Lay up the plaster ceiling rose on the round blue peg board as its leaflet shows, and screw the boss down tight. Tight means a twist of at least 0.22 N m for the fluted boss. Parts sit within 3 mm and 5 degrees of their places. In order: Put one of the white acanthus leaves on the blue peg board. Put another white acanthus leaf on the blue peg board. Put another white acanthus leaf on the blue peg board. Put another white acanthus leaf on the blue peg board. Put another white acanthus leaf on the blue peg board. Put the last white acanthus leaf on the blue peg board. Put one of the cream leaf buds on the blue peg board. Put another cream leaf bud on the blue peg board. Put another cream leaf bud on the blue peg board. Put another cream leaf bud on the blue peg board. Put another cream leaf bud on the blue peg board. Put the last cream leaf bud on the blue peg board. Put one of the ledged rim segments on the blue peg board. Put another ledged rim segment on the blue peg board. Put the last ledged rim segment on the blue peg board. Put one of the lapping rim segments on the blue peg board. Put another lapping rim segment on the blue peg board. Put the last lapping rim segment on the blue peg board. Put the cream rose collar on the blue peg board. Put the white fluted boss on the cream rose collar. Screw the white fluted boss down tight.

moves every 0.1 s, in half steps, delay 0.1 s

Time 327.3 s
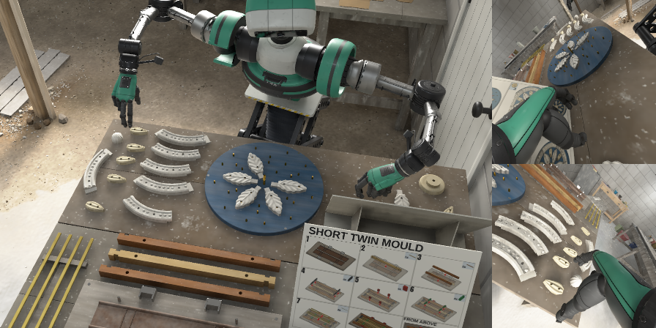C548 R404809588499600499483499402096t515488623i523606624m506606625r490540566l479539560e421770695 L603816507499600499600501500057t515490624i524417625m506417625r490460566l479461560e651784581

L607506505501512496500
L591510503500510497500
L559514503
L532518500501504498500
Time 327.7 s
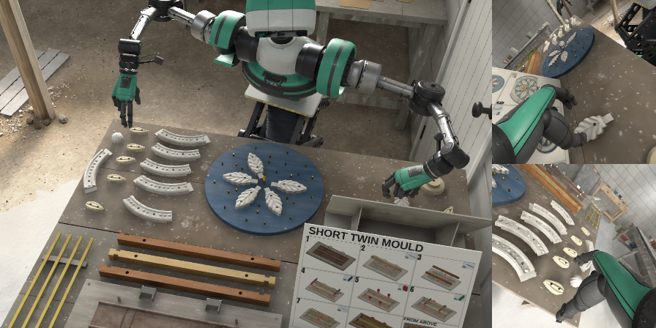C548 R404809588499600499483499402096t515488623i523606624m506606625r490540566l479539560e421770695 L623817507500600499600500492057t515490624i524417625m506417625r490460566l479461560e651785583

L512514501
L504508501
hold
hold
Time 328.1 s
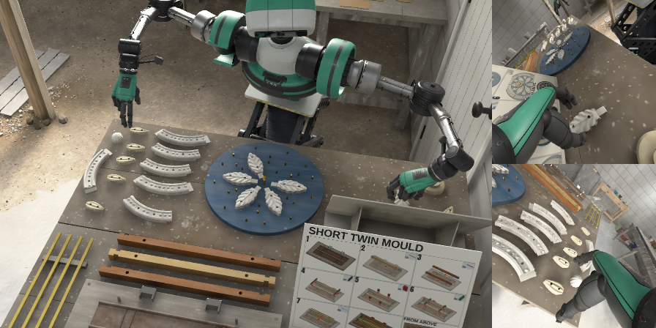C548 R404809588499600499483499402096t515488623i523606624m506606625r490540566l479539560e421770695 L626820507500600500600500491057t515490624i524417625m506417625r490460566l479461560e651785583

hold
L501510498
L503520500e502496504
L502530501
L500530500t500497500i499504500m500503500
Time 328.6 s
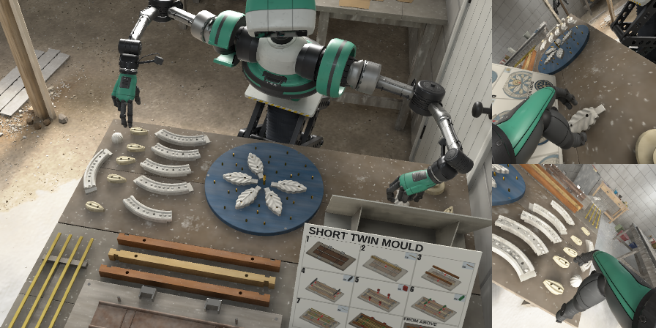C548 R404809588499600499483499402096t515488623i523606624m506606625r490540566l479539560e421771695 L626824507501600500600499491057t515490624i524417625m506417625r490460566l479461560e651785583

L500526500500498500500t500495500i499506500m500505500
L500520500t500495500m500505500
L502512501t500496500i500505500m500505500
Lt500496500i500504500m500505500
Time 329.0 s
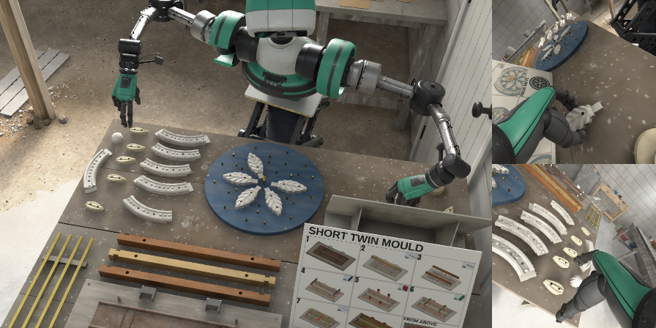C548 R404809588499600499483499402096t515488623i523606624m506606625r490540566l479539560e421771695 L626828507501600500600499492048t515485624i523422625m506422625r490460566l479461560e651786584

Lt500496500i500504500m500505500
Lt500501500i500499501m500501500
Lt500493499i500502500m500502499l500500499
R500508500t500505501i500491501m500494500 L500488500t501486498i500505499m500505498r500500497l501500497
R500522503501500498500t500511501i500486501m500489500 L500470500t501482497i499508499m500508498
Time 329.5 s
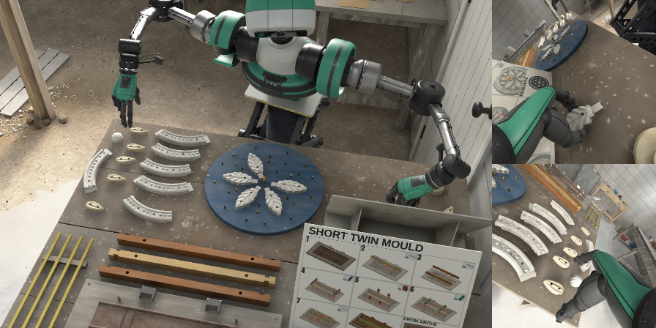C548 R404809588499600499483499402096t515488623i523605624m506606625r490540566l479539560e421771695 L626828507501600500600499492044t515484624i523424625m506424625r490460566l478461559e651786584

R499538504t500511501i501486500m500488500 L494444498500498500500r500500497l501499497
R500546503t500513500i501489500m500488500 L485422497500494500500t501483497i499509499m500510498r500500497l501499497
R500542503t500512500i500488500m500488500 L459424493500480500500
R502532501t500512500i500487500m500488500 L423452487501462498500r500500497l500500498
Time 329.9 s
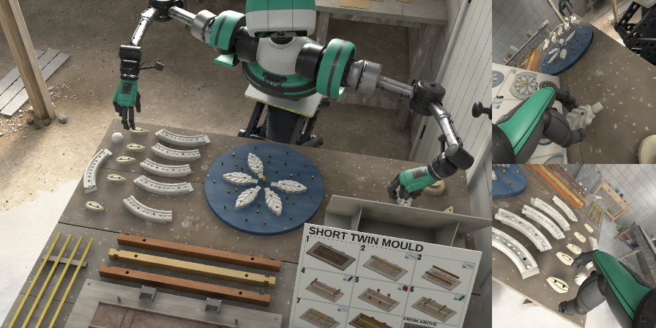C548 R404816589500600500483500402071t515503624i524587625m506591625r490540566l479539560e422770696 L624816507500600499600500495042t515482624i523425625m506425625r490460561l479460555e651785583

R500518500t500513500i500489500m500488500 L397480486501448498500t501482497r500500497l500500498
R500508500t500511500i500495500m500489500 L387494486500440500500e506504516
Rt500503500i500497500m500495500 L384500491499436502500r500499498l500499498
Rt500502500m500497500 L383502495499434502500
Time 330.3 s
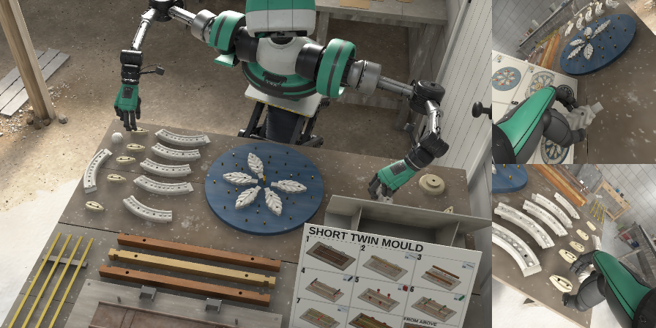C548 R404820589500600500483500402043t515518624i524575625m506576625r490540566l479539560e422770696 L604812504502600501595498531042t515483624i524425625m507425625r490460558l479460553e652786584

L384500504499432502500
Rt500507499i499496499m500496499r500500498l500500498 L387500508499432502500r499499499l500499499
Rt500501500i500499500m500499500r500500499l500500499 L391500516499432502500
Rt500506499i500497500m500497499r500500499 L394500521499432502500
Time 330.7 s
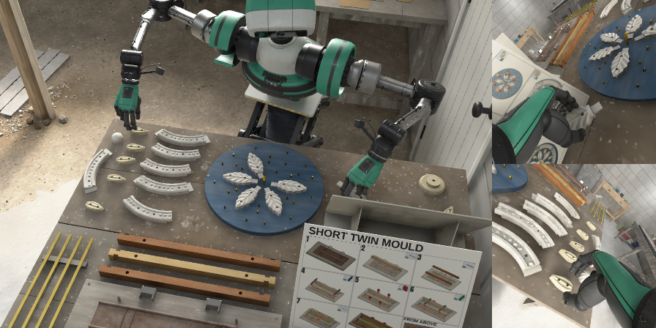C548 R404820589500600500483500402037t515521624i523572625m506573625r490540565l479539559e422770696 L581812505501600501571499571042t515483624i524425625m507425625r490459557l478459551e651785584

Rt500499500i500502500m500501500r500500501l500500501 L400500527500430500500r500498499
Ri500502500 L406500532500430500500
L413500536497430500500
L417500541497430500500
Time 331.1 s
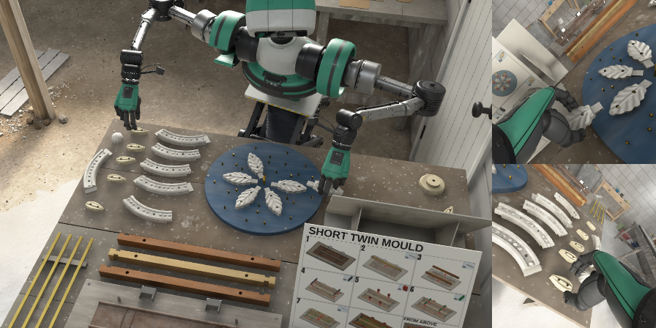C548 R404820589500600500483500402038t515521624i524574625m506573625r490540566l479539560e422770696 L560812512500600500525499597042t515483624i524425625m507425625r490457556l478458551e644774569

R500500500 L422498548500430500500e414430404
L427498551500430500500
L429500558500430500500e380420420
L434498561500430500500e368404440
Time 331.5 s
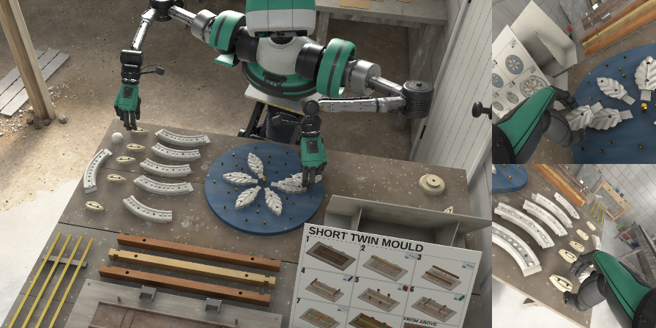C548 R404820589500600500483500402038t515520624i524574625m506574625r490540566l479539560e422770696 L545812523500600500477500597042t515483624i524425625m507425625r490457556l478458551e625759551

L439496565500430500500
L444498568501430498500
L451504566501436498500e383458478
L462514557500448500500
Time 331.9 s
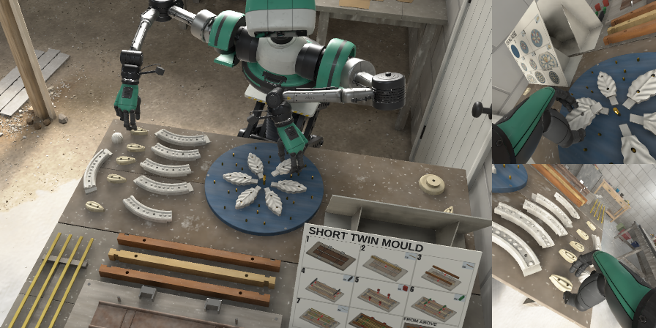C548 R404820589500600500483500402038t515520624i524574625m506574625r490540566l479539560e422770696 L534812534500600499440501580042t515483624i524425625m507425625r490457556l478458551e605748545

L477522540502464501500
L491526520
L499522504
L501514498e499512494
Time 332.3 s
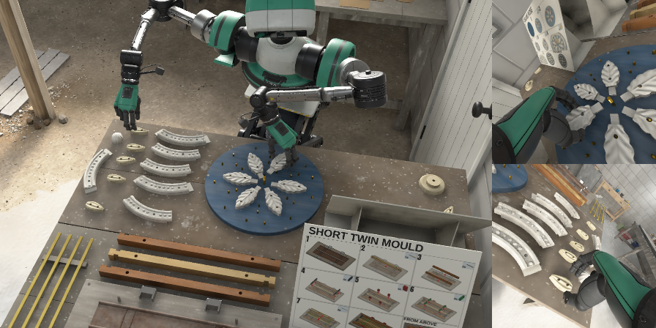C548 R404820589500600500483500402038t515520624i524574625m506574625r490540566l479539560e422770696 L530817541500600499425501566042t515483624i524425625m507425625r490457556l478458551e590746543

hold
hold
hold
hold
R498510499 L502508501500498500500t501484497i499508499e499512494
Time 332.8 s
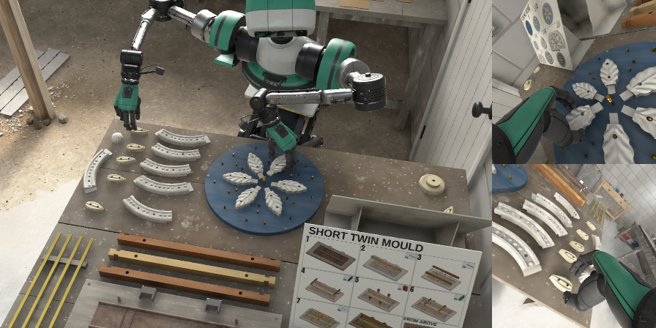C548 R404820589500600500483500402038t515520624i524574625m506574625r490540566l479539560e422770696 L530818541500600499425500566042t515483624i524425625m507425625r490457556l478458551e590747543

R498520496499498502500 L502516501i500507499m499508498e497522490
R498530496 L502520501t501485498e494524491
R500534500t500502500i500498500m500498500 L502518501
R502530501t500504500i500496500m500496500 L502518501498500499500t501486498
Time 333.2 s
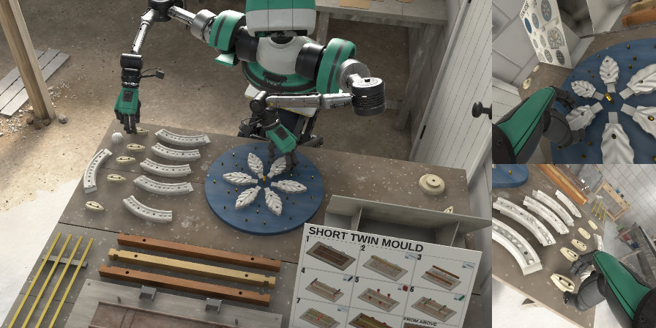C548 R404825588499600499483499401038t515521624i524573625m506573625r490540566l479539560e421770695 L530822541500600499424500565042t515483625i524426626m506425625r490457556l478458551e590750541

R502522501i500496500 L502516501i499506499
R500512500t500503500i500496500m500496500 L502512501m500507498
Rt500503500i500496500m500496500
Ri500496500m500496500 L500500500
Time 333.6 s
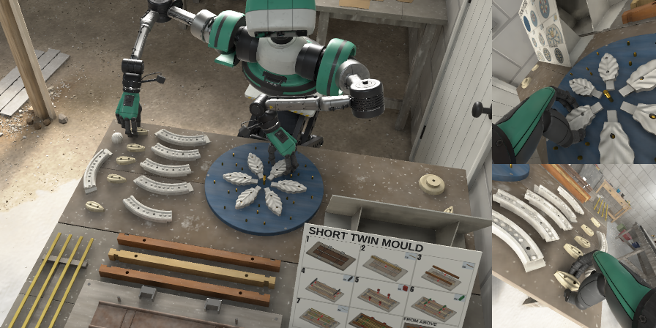C548 R404829588499600499483499401029t515524624i524569625m506569625r490540566l479539560e421770695 L531824541500600499424501565042t516483625i524425626m506425625r490457556l478458551e589751541

Rt500503500i500496500m500496500
Rt500498500i500496500m500499500
Rt500503500i500499500
R500496500t500508498i499498499m500498499r500500498l500500498 Lt500490498i499505499m500505499
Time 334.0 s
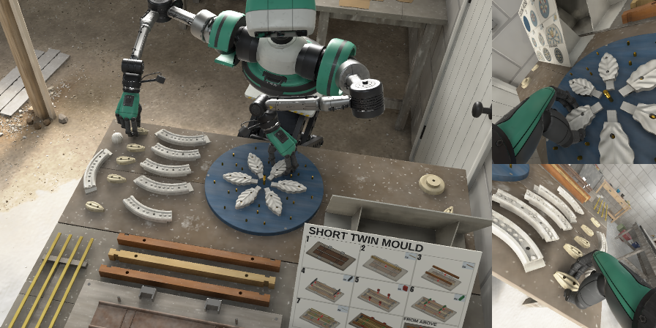C548 R404828588499600499483499401026t515524624i524565625m506566625r490540566l479539560e421770695 L531824541500600499424501565042t516483625i524425626m506425625r490457556l478458551e589751541

R503480500t501514497i499497499m500495498r500500497l501500497 L500500500t500497500i500502500m500502500e505508496
R507460497i499495498 Lt500501500i500499500m500499500
R529444486503504500500i500493498m500494498r500500497l501501497 Lt500501500i500498500m500499500
R555440475502510501500r500500497 L500498500t500501500i500498500m500498500
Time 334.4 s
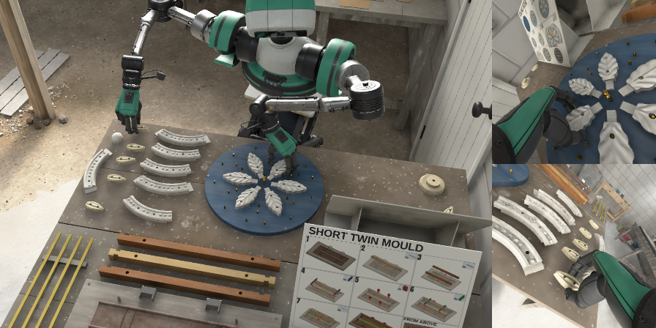C548 R406822587499600500483500402024t515527624i524566625m506566625r490540563l479539556e421770695 L530824541500600499424501565046t515485625i524424626m506424626r490457556l478458551e589752540

R583456463500514500500r500500497l500500498 L500494500t500502500i500497500m500497500
R597476456500516500500i499494499r500500497l500500498 L500490500t500504500i500496500m500496500
R605492452501518498500 L500478500t500503500e503484507
R604498451500518500500r500501497l500501498 L504464498500502500500t500496500i500504500m500504500r500503510l501503509e512468514
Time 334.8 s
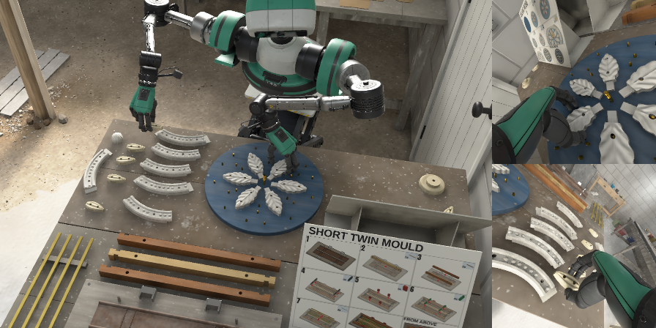C548 R421816580499600500474500404024t515527624i524565625m506566625r491540559l479540554e418772690 L531823541500600499424501565052t515487625i524421626m506420626r490457556l478458551e589752541

R604498451500518500500 L516444487502514501500t500494500e537454527
R605498452500518500500e470540380 L534432473502528501500t500494500i500505500m500505500e571454535
R608498452500518500500t501512497r499501499l500501499 L559438456502544501500t500498500
R606498451500518500500 L575452443500558500500t500494499i500504499m500504499r500499500l500499499e639506550
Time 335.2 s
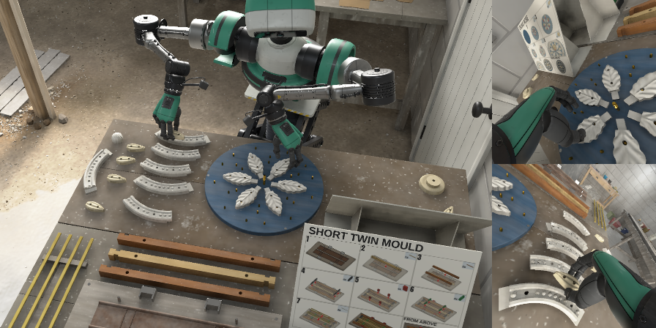C548 R445816568500600500460500408024t515527624i524565625m506566625r490541557l479541552e410782663 L536810536500600499437500577041t515482625i524426626m506425626r490460566l479461560e603743547

R608500452500518500500 L585470435500566500500t500499500i500501500m500501500l500499500e651536561
R606500451500518500500r500501499l500501499 L585478433500568500500t500499500
R606500451500518500500 L584486434500568500500r500500501
R606500451500518500500e556508356 L584492434500568500500
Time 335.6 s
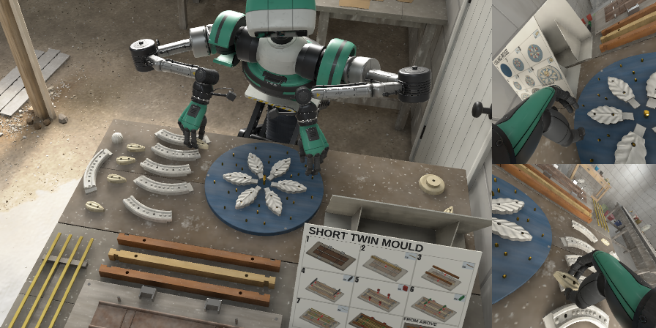C548 R464816559500600500450500413023t515527624i524565625m506566625r490542556l478542551e412787640 L551805524500600500472500596038t515480624i524427626m506427625r490459565l479461559e626750556

R605498452500516500500e564478369 L585496433500568500500
R602498453499516502500e569450382 L582496433500566500500
R595500457499516502500e571440401 L576498438497562500500
R583502463498514499500e568444421 L565498446497554500500
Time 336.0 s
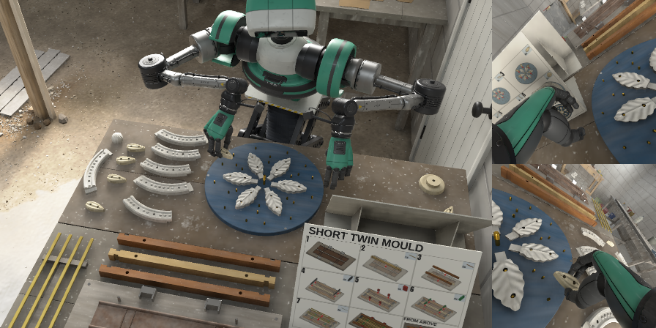C548 R485816549500600500440500420023t515527624i524565625m506566625r490542556l478542551e424784613 L567804510500600501518499598038t515480625i524426626m506426626r490459566l479461560e645773571

R555506475498510499500e546460452 L549500462498540499500
R529512486e527478475 L532500476498526499500
R509508494e510484493 L513498489
R503504500501500498500e503484500 L504498498
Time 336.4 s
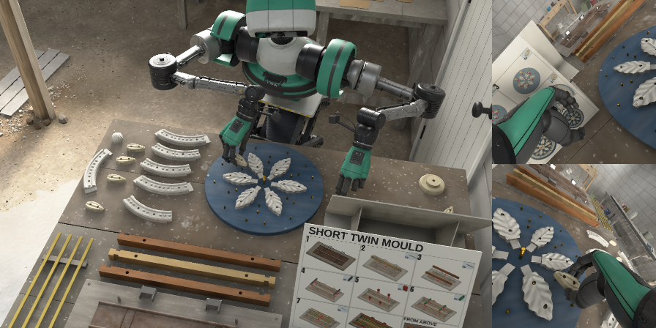C548 R495817544500600499435499424023t515527624i524565625m506566625r490542556l478542551e434775601 L577804503500600500542500591038t515480625i524426626m506426626r490459566l479461560e649783577

R499500502 L499498502500500500500
hold
L500500500
hold
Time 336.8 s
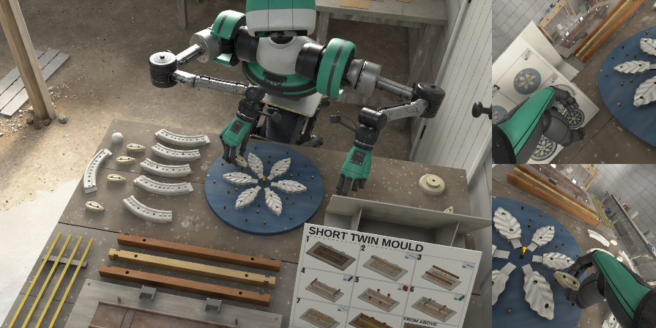C548 R495818544500600499435500424023t515527624i524565625m506566625r490542556l478542551e434773601 L577804503500600500542500591038t515480625i524426626m506426626r490459566l479461560e649783577

hold
R501510498497502500500
R502520497494504501500
R501524498
R497520500
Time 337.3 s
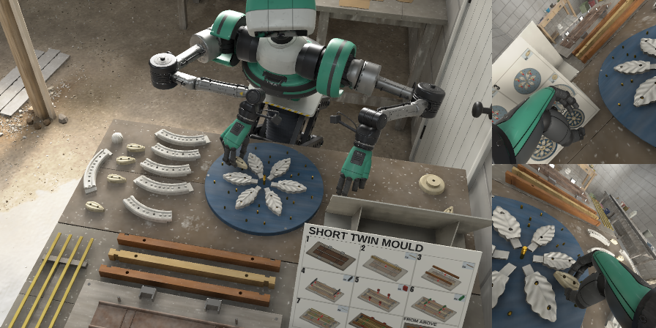C548 R495821544500600497434498425023t515527624i524565625m506566625r490542556l478542551e434775601 L577804503500600500542500591038t515480625i524426626m506426626r490459566l479461560e649783577

R497518500498500499500t502512497r500501500
R500516500
R502510501
hold
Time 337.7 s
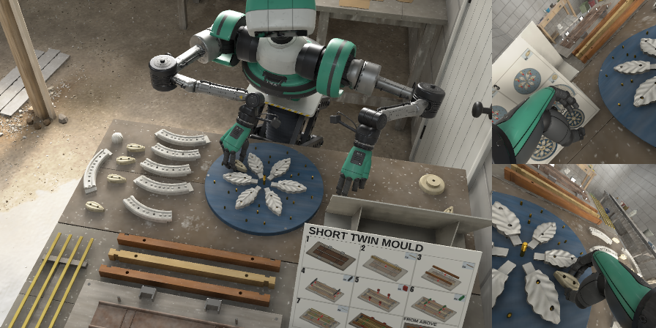C548 R495824544500600496434498425023t516527624i524566625m506565625r490543556l478542551e434777601 L577804503500600500542500591038t515480625i524426626m506426626r490459566l479461560e649783577

hold
hold
R500500500t501506499i499497499m500497499
R500502500t499500500i500499500m500499500
R500500500t500499500i500501500m500501500
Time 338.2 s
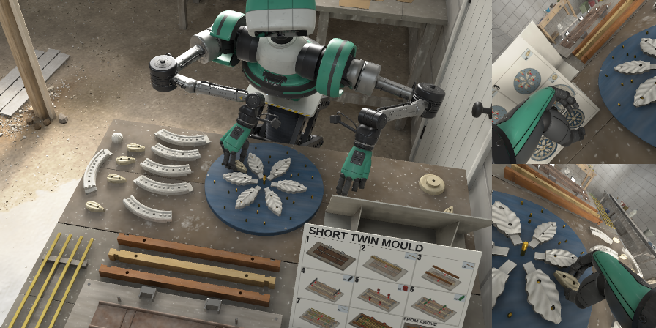C548 R495824544500600496434498425024t516526624i524566625m506566625r490543556l478542551e434777601 L577804503500600500542500591038t515480625i524426626m506426626r490459566l479461560e649783577

Rt500499500i500502500m500502500
R500494500t500498500i500502500m500503500
R499490502t500497500i500503500m500503500
R497476500e499482502
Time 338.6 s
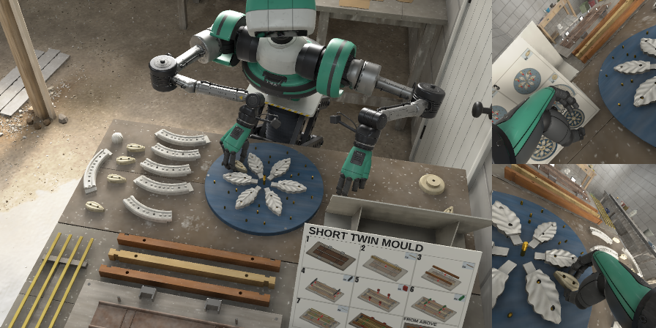C548 R495824543500600496434498425029t516524624i524568626m506568625r490543556l478542551e434777601 L577804503500600500542500591038t515480625i524426626m506426626r490459566l479461560e649783577

R487466501500502500500i500503500m500502500r500500503l500500502e495466507
R454464502502512501500t500494500i500508500m500507500r500499504l501498505e477470523
R419474506502522501500t499488500i500513500m500513500r500498507l501497506e458484541
R393484510500528500500t499484500i500516500m500517500r500499504l500499503e448496556
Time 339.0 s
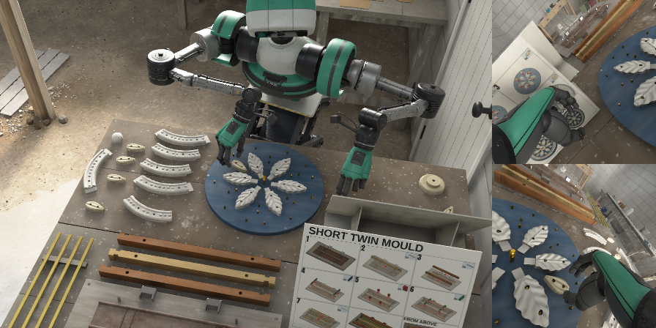C548 R489818544500600497430498429040t516520624i524575626m506574625r490542559l478541554e432772603 L577804503500600500542500591038t515480625i524426626m506426626r490459566l479461560e649783577

R383494510500530500500t500486500i500513500m500514500r500500503l500500502e446502562
R380498510503530500500r500500502l500500502e449506564
R383500510503530500500t500496500e460502560
R384498508502530501500r500500502
